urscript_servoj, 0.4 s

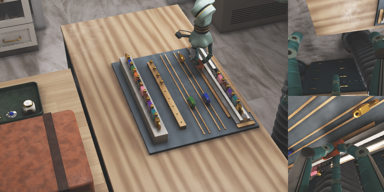R joints 89 81 -97 119 -125 100 -1, 367 -431 957, 0 0 -100, -99 -13 0, 11, tips 0 -14 147, 11 6 146, -13 8 146. L joints 112 30 -92 87 -115 124 -74, 520 152 1175, 0 0 -100, 0 -100 0, 142, tips 0 82 147, 71 -41 147, -71 -41 147. Torso joints 410. Base. Camera 1487 592 2136, -46 -57 -67, -77 64 -2
servoj([1.5620, 1.4199, -1.6953, 2.0684, -2.1776, 1.7458, -0.0152]) # right
rq_move(235) # right
set_thumb([0.000, -0.014, 0.147]) # right
set_index([0.011, 0.006, 0.146]) # right
set_middle([-0.013, 0.008, 0.146]) # right
servoj([1.9524, 0.5204, -1.6043, 1.5237, -1.9996, 2.1609, -1.2984]) # left
rq_move(0) # left
set_thumb([0.000, 0.082, 0.147]) # left
set_index([0.071, -0.041, 0.147]) # left
set_middle([-0.071, -0.041, 0.147]) # left
set_torso([0.410])
set_base([0.000, 0.000, 0.0000])

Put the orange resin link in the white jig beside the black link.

servoj([1.5556, 1.4707, -1.6767, 2.2562, -2.2018, 1.7797, 0.1020]) # right
rq_move(255) # right
set_thumb([0.000, -0.005, 0.142]) # right
set_index([0.001, 0.000, 0.140]) # right
set_middle([-0.001, -0.001, 0.139]) # right
servoj([1.9517, 0.5180, -1.6056, 1.5190, -1.9999, 2.1604, -1.3007]) # left
set_base([0.000, 0.000, -0.0002])
